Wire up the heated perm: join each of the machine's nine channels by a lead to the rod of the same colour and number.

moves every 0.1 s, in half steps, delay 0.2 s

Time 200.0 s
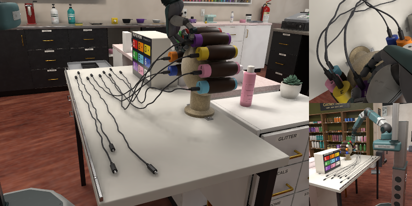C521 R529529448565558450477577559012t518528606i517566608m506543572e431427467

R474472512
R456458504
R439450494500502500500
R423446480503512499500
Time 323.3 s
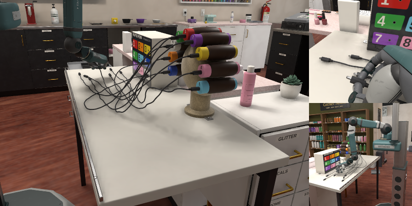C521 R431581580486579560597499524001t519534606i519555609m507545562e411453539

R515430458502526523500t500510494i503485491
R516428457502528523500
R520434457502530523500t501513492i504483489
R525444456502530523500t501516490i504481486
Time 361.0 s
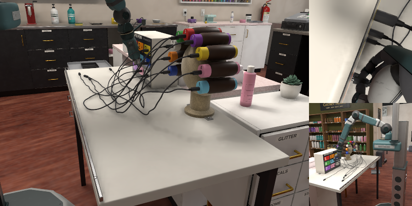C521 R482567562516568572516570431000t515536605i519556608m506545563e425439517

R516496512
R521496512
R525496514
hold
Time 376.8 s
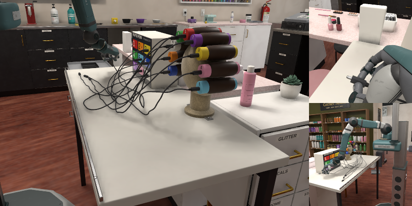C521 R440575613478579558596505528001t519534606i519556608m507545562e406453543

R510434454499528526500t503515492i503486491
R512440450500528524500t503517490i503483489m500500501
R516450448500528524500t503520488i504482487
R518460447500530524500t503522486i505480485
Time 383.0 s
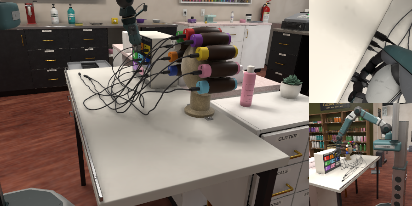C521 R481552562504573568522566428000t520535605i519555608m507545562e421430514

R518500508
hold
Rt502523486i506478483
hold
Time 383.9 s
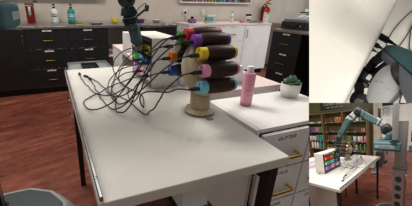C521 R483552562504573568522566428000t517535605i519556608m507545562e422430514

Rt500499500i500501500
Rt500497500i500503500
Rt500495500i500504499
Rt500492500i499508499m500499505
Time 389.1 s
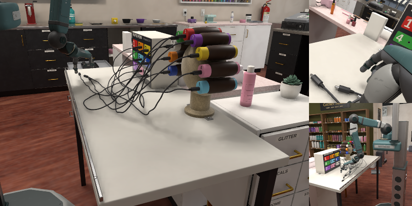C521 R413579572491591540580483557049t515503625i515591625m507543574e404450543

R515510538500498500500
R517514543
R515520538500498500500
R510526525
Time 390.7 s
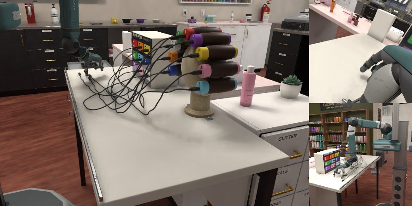C521 R423587589491591540580483558049t515503625i515591625m507543574e405457545

R512498512
R505496504
R499486497
R496474494
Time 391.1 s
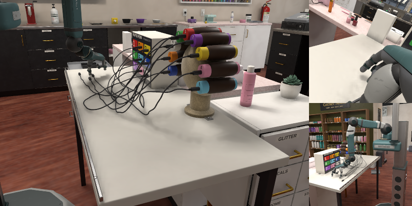C521 R425586591491591540580483557049t515503625i515591625m507543574e405457545

R496462494
R495458496
R496470498
hold
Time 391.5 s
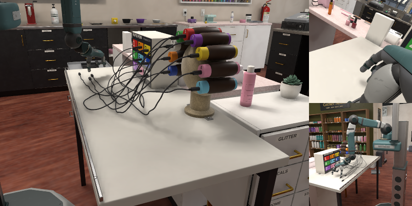C521 R425580590491591540580483557049t515503625i515591625m507543574e404450543

hold
R500500500
Rt500501499i500496496
R497494492503504504500t501506494i501488483
R492488483506508507500t501511485i501488483
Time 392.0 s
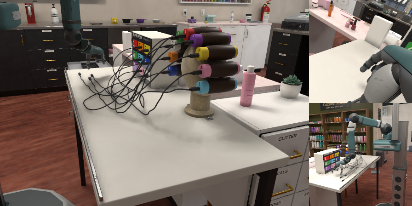C521 R424578590491591540580483557049t515503625i515591625m507543574e404449543

R489482473511512510500t500510483i501491487
R486480465514516513500t500509487i501491496
R485478457517520517500t501511494
R482476454517522519500t501510498
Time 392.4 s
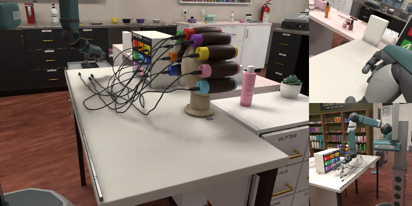C521 R423575586489588546585484551030t516515610i516576608m507543574e404446542

R480482453519522520500t501504500i501496500
R480494453517520519500
R482524458517518517500t500499500i500498500
R487550467514514513500t500502500
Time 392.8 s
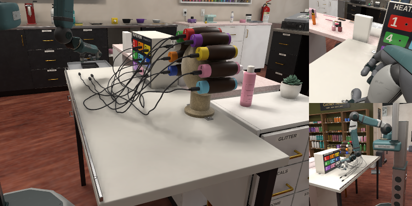C521 R418571576485579560594492534017t517524607i517568608m507543574e406446541

R491562481509508509500t500503500
R496558489505504504500t500500499i500498499
R500546496t500503498i501495498m500500498
R501532498t500501500i500499500m499500500
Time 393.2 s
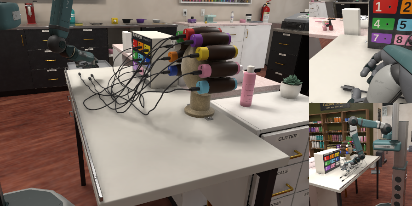C521 R416580572485573566596496527015t517526607i517567608m507543574e408460544

R500516500t500504499i500497499m500500499
R500506500t500500501i499503501m500500502
Rm500500501
hold
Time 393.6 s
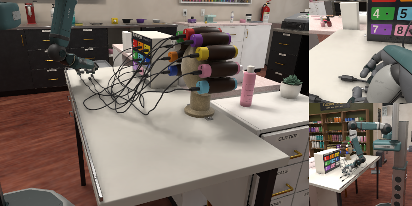C521 R416586572485573566596496527011t517528606i518564607m506543573e409465544

hold
hold
R505502513
R511506527500498500500
R515512543
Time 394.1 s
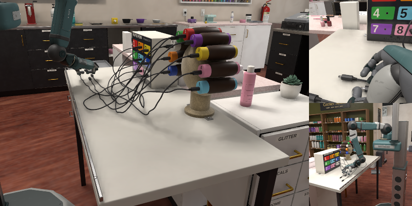C521 R416586572485573566596496527013t517527606i517567607m506543574e409465544

R517518548500496500500
R514526540
R510530525
R504528511
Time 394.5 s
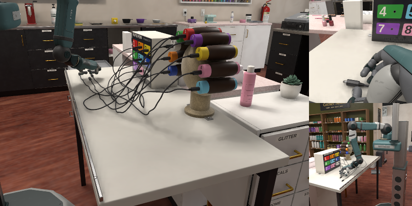C521 R419590581484573566596496529013t517527606i517567607m506543574e407467545

R501520503
R500510500
R501508498t500505500i501495500
hold
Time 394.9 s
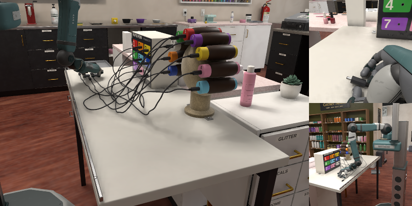C521 R420593583483573566596496529013t518527606i517567607m506543573e407471546

hold
Ri500495500
hold
Rt498502501i500495501
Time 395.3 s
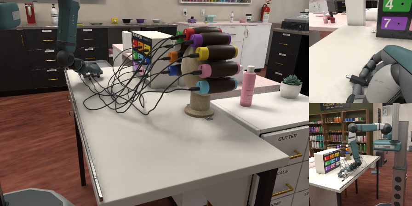C521 R420594582483573566596496529006t519531606i518562607m506543573e407471546

Rt498503500i500495500
hold
Rt499503499i501496498
Rt500513493i503487492m500501498
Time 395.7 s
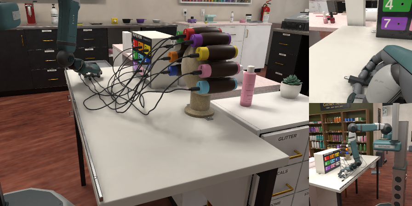C521 R420594583484573566596496529003t519533606i518558608m506543573e407471546

Rt502522487i505479485m500500497
Rt502524485i505478484m500500497
R500502500m500500497
R500498500m500500497
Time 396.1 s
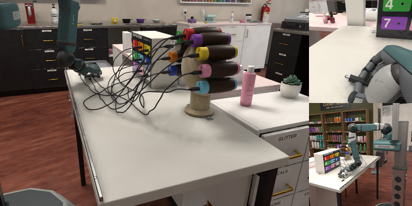C521 R420594583483573566596496529000t520535605i519556606m506543571e407471546

R500492500m500500497
R500482500t501522486i504479486m500500497
R498472499t501518489i504482489m500500497
R500464500t500514492i503485492m500500497
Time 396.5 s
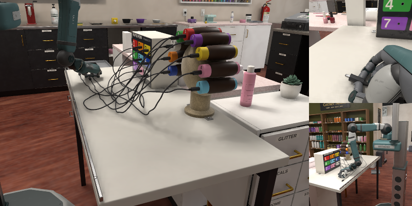C521 R420592583483573566596496529000t519535606i519556607m506543567e407470546

R500462500t500510494i502489494m500500497
R500466500m500501498
R500476500
R500486500
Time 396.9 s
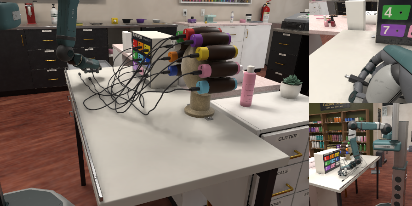C521 R420586582483573566596496529000t519535606i519556608m506543563e407462545

hold
hold
hold
R498492499499504506500
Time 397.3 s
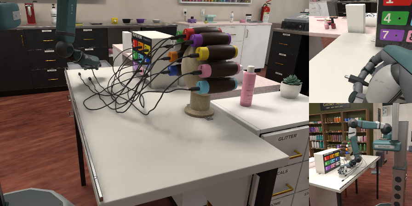C521 R420583583483573566596496529001t519535606i519556608m506544563e407461545

R498482499500508513500
R499472497502512519500
R504470497502518523500
R511474496502522528500
R518484495502524529500
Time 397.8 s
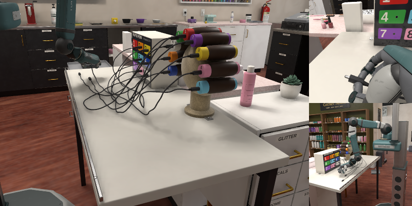C521 R420579582481571568597505522001t519535606i519556608m506544563e406454543

R525492494502526528500
R532500493502528528500
R537506491502530528500
R537506491503530526500
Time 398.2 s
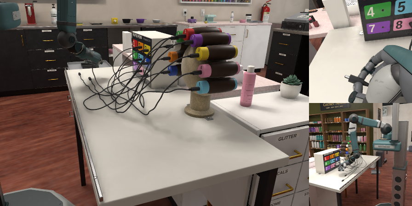C521 R424576581480564574596527503001t519535606i519556608m506544563e407449541

R537506491502530525500
R539506492502530525500
R540506494502530523500
R540506494502530523500
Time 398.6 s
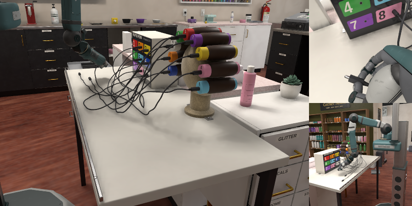C521 R432577580484559579588545484001t519535606i519556608m506544563e411448538

R540504494502532523500
R540504494502532523500
R540504494502532523500
R540504494501532522500
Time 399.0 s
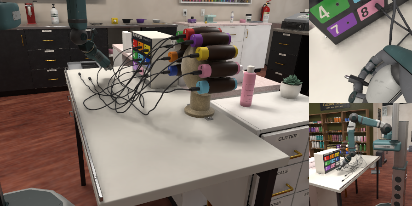C521 R440578580493555583574559467001t519535606i519556608m506544563e413447535

R542502495501532522500
R542502495501532522500
R544502496501534521500
R543502498501534521500t500513493i502487492m500501500
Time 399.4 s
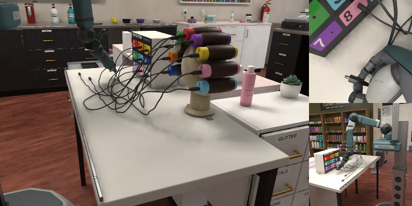C521 R448579579502554584557569454001t519535606i519556608m506544563e415446533

R549504503500532518500t500512494i502488493
R555506506499528515500
R557506511500524513500
R557506516500518509500
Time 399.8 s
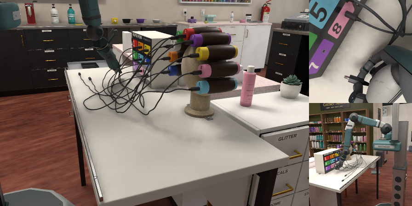C521 R457580579514554583535576445001t518535606i521556608m506545563e418447531

R547506513500512504500
R533504509
R517502506
hold
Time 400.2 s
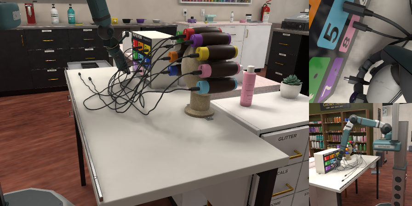C521 R468581582520555581524577441001t517535606i522556608m506545563e421451531

R501500498
hold
hold
hold
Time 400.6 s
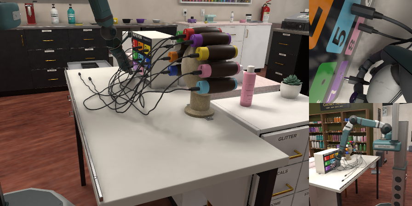C521 R469581582520555581524577441001t517535606i522556608m506545563e421452530

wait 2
R503502499499502502500
R505506498498502504500
R505506498498502504500
R505506498498502504500
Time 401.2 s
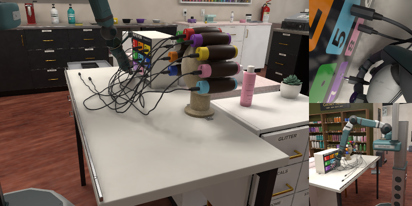C521 R470582582521556580522577441001t517535606i522556608m506545563e421452530

R504502500
R508500502
R509500504500500500500
R509500504
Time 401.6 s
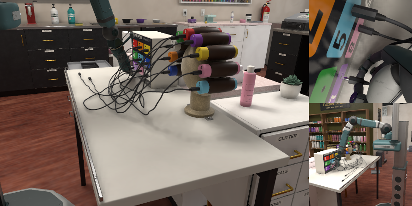C521 R471582582521557580521577440001t517535606i522556608m506545563e421453530

R509498504
R511496505
R511496505504502497500t503513493i500487493
R506494505510504493500t503516491i500485491
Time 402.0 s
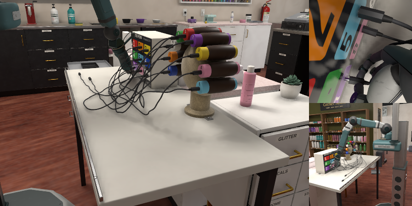C521 R472583583521557579520577439001t516535606i522556607m506545563e422454530

R506494507511504492500t504518489i502483489
R504496506512506493500t505520488i504481488
R504494506512506493500t505522486i505479486
R504492506511506494500t505524484i505477484
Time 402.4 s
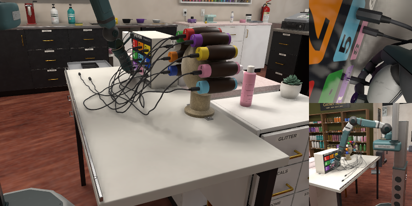C521 R473582583526550582522580444000t516535606i519556607m506545563e422454530

R504494506
R504494506504500497500t505524483
R505494504
hold
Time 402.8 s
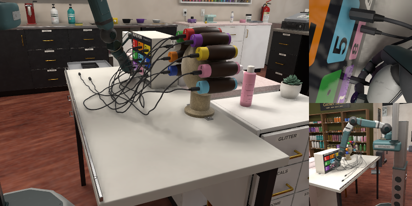C521 R473581583529547584522582447000t516536606i519556608m506545563e422454531

hold
R508494506497502505500
R510492507492504512500
R511490510489504515500
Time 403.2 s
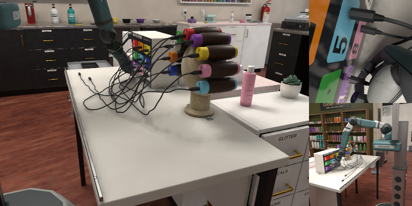C521 R473581584529548583521581446000t516536606i519556608m506545563e422454531

R513490510490504513500
R515492509494504508500
R517494510
R515496509
